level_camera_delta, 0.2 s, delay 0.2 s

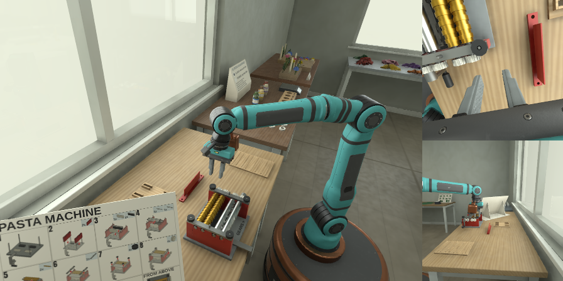R 55 609 742, -4 100 -8, -91 0 42, 31. Base. Camera 740, 3 53 85, 100 -6 0

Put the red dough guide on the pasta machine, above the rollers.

R418526544508500496500 B500500500
